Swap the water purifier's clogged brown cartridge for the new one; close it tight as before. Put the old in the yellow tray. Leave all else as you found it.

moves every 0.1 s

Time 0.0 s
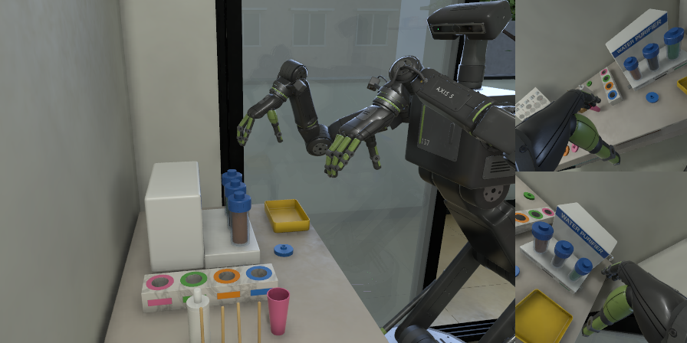C518 R503574550499600500404499471096t515488623i521606624m504606625r487607622l472604602e553586595 L553568464500600500596500529096t515512623i521394624m504394625r487393622l472396602e618544410

R501499500 L501499501
hold
Ri501500500r500489501l500498501
Ri502500500m501500500r500458494l502476507 L501499500
Ri502500500m502500500r502437467l506446496
Rm502500500r503449447l507439468
Rr502476456l505461455
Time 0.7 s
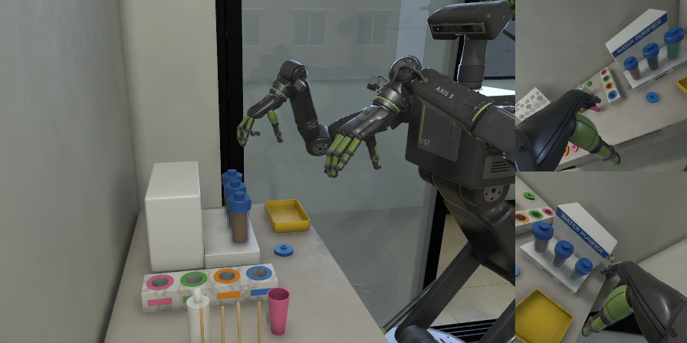C518 R503574550499600500404499471096t515488623i523605624m506606625r489543591l477550598e553586595 L553568464500600500596500529096t515512623i521394624m504394625r487393622l472396602e618544410

R501499501r501496479l501489465
Rl500501484
Rr500500498l500501494
Rr500501496l501500497 B502502502
B507509507
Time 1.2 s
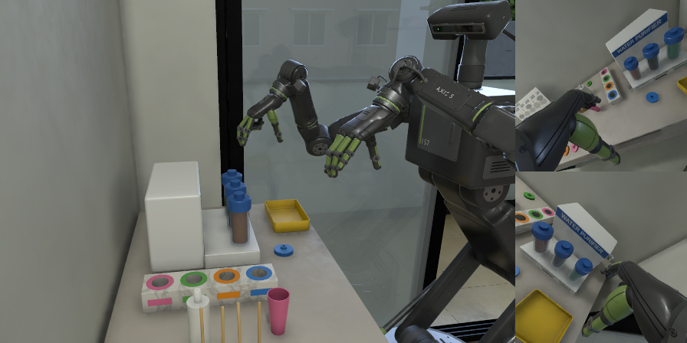C518 R503574549499600500404499471096t515488623i523606624m506606625r490539568l479539561e553586594 L553568464500600500596500529096t515512623i521394624m504394625r487393622l472396602e618544410

Rr500500498 B513518515
Rr500500499 B520527522
B526535528
B531543533
B534548537
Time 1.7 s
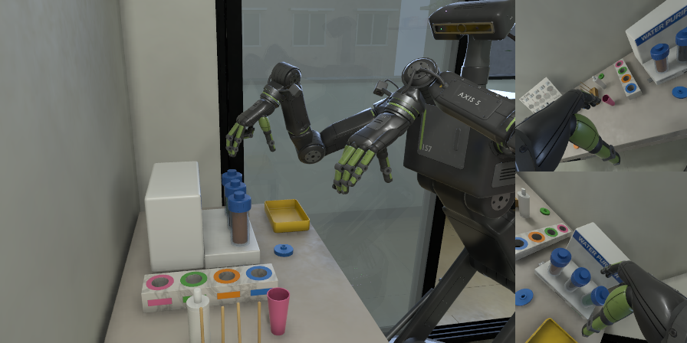C518 R496574518499600500407499463096t515488623i523606624m506606625r490540566l479539560e542586567 L553568437500600499593500537096t515512623i521394624m504394625r487393622l472396602e623545389

B536551540
B537553543
B538554543
B537552542
B536550540
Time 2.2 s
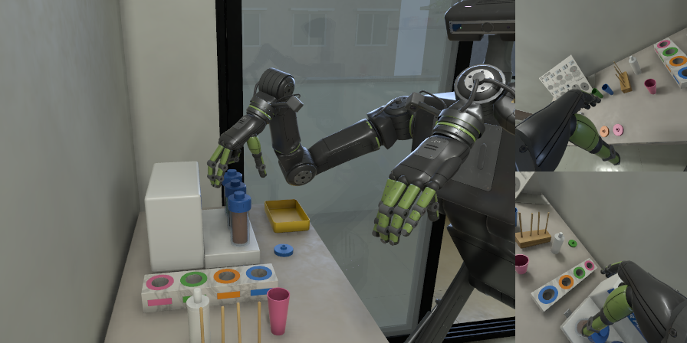C518 R491574460499600500414499449096t515488623i523606624m506606625r490540566l479539560e528586516 L560568389500600500586500551096t515512623i521394624m504394625r487393622l472396602e636544353

B533546537
B529540532
B524533526
B518525520
B512517513
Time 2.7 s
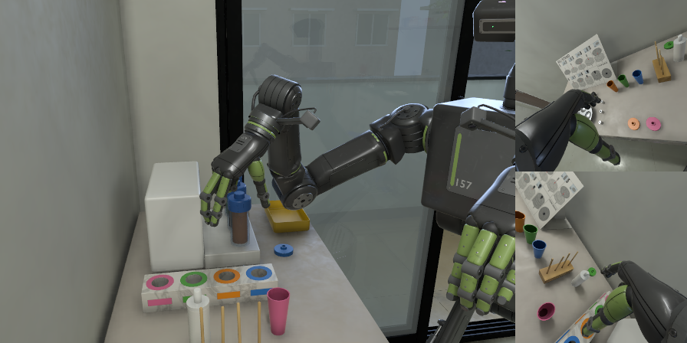C518 R493574418499600500421499439096t515488623i523606624m506606625r490540566l479539560e523586479 L570568355500600500579500561096t515512623i521394624m504394625r487393622l472396602e649544328

B505507506
hold
hold
hold
hold
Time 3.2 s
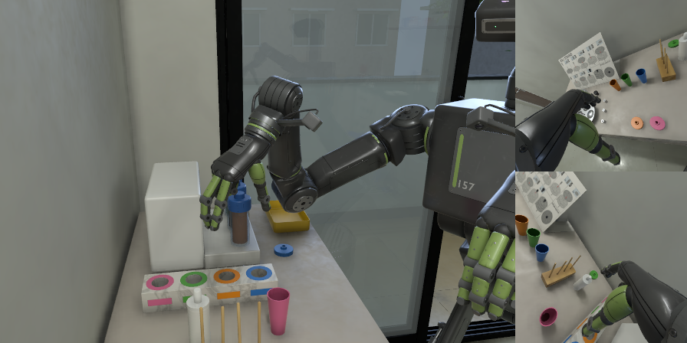C518 R493574416499600499421499438096t515488623i523606624m506606625r490540566l479539560e523586475 L571568354500600499579500562096t515512623i521394624m504394625r487393622l472396602e651544326

hold
hold
hold
hold
hold
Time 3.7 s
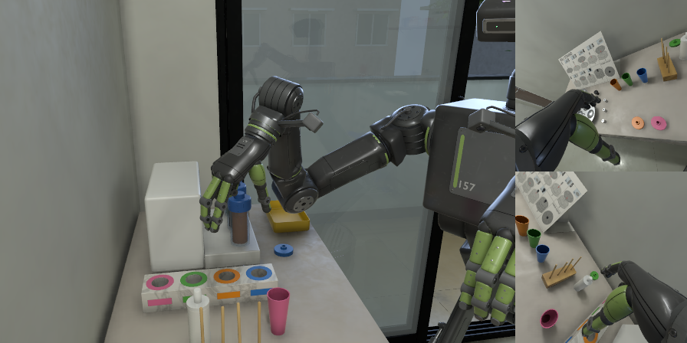C518 R493574415499600500421499438096t515488623i523606624m506606625r490540566l479539560e523586475 L571568353500600500579500562096t515512623i521394624m504394625r487393622l472396602e651544326

R500499505500502500500t500503501i500496501m500496500e498498505
R500499510500505500500t500512501i500485501m500488500e496496512
R500498517500509500500m500488500e493492522
R499498524500512500500t500511500m500489500e491488531
R499499530500515500500t500509501i500498500m500496500r500500499l500500499e491484539
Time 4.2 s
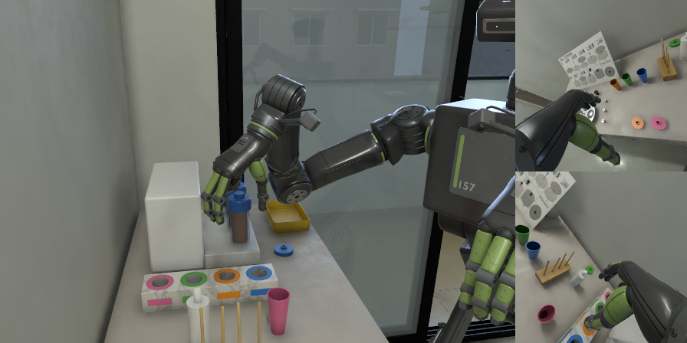C518 R493574420499600500416499446079t515499624i523591625m506595625r490540566l479539560e520583484 L571568353500600500579500562096t515512623i521394624m504394625r487393622l472396602e651545326

R499499534500517500500t500503500m500497500r500501500e493480542
R499499536500518499500e495478542
R498499536500518499500i501500500e498478540
R498499535500518500500e500476537
R499498534500517500500e503476537
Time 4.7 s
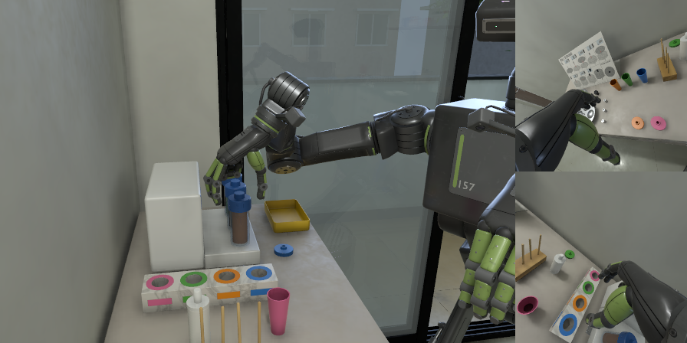C518 R491574440500600500402499479072t515503624i524590626m506591625r490541566l479539559e518571507 L571568353500600500579500562096t515512623i521394624m504394625r487393622l472396602e651545326

R500499532501516500500e504479530
R499498530500515500500e506481528
R499499534500514500500e509485530
R499498540500515500500e512487532
R499501543501516499500e514487532
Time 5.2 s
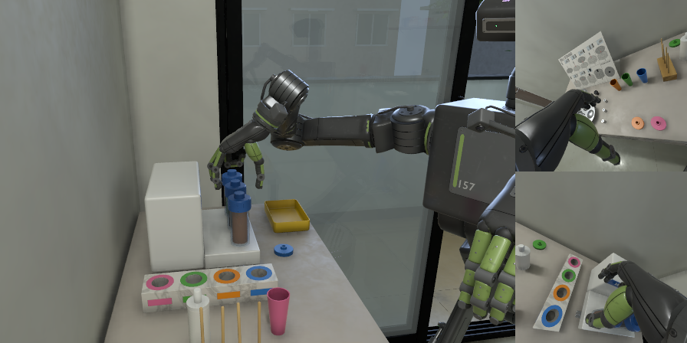C518 R490574459500600500400500508072t515503624i524590626m506591625r490541566l479539559e523562525 L571568353500600500579500562096t515512623i521394624m504394625r487393622l472396602e651544326

R498501542500517500500e515489529
R499502539500518500500e515489527
R500504534501518500500e513487522
R499505529501518500500e511486517
R499506524501518500500e509486512 Le500498501
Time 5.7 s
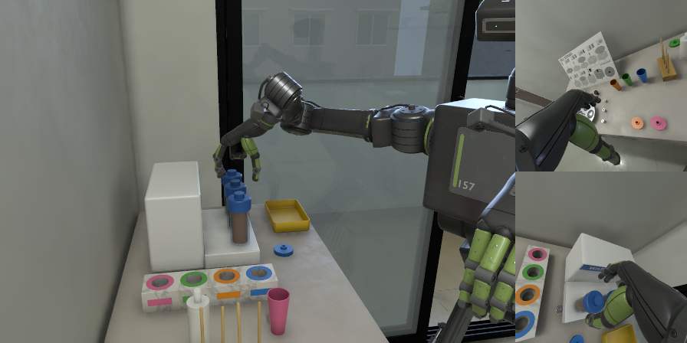C518 R489577479500600500409500541072t515503624i524590626m506591625r490541566l479539559e530555538 L571568353500600500579500562096t515512623i521394624m504394625r487393622l472396602e651544326

R500507519500518500500e507485508 Le500499501
R501507515500517500500e505487504
R501507511501515500500e502486500
R501508506501513500500e500486498
R501506503500510500500e499490497
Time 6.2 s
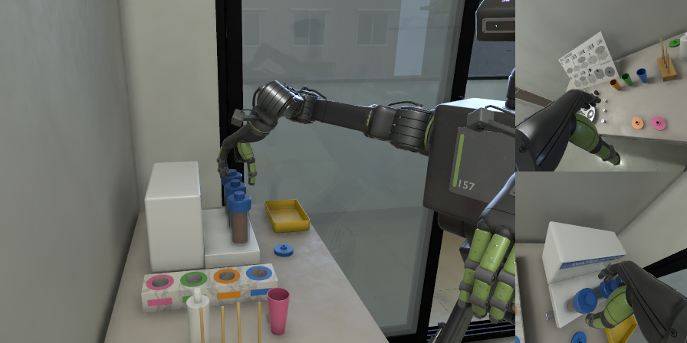C518 R488582486500600500425500566072t515503624i524590626m506591625r490541566l479539559e532547540 L571568353500600499579500562096t515512623i521394624m504394625r487393622l472396602e651544326

R501502501500506501500
R502501500501503500500
hold
hold
hold
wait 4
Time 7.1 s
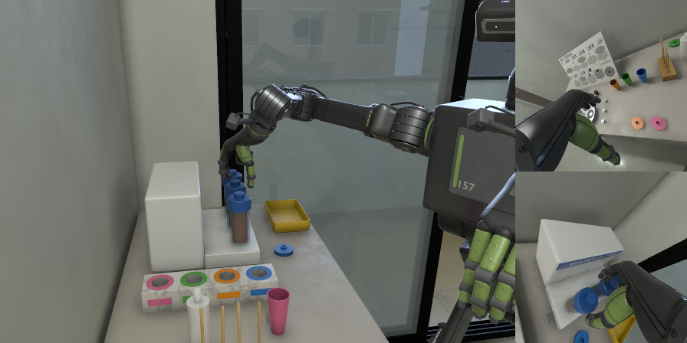C518 R488583487500600500429500570072t515503624i524590626m506591625r490541566l479539559e532546540 L571568353500600500579500562096t515512623i521394624m504394625r487393622l472396602e651544326

hold
R502498500
R503497500
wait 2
R501499500
Rt500503500i500497500m500497500
R502501500500502500500t500507500r500500499
R502504500500505501500t500503500r500499500e499495498
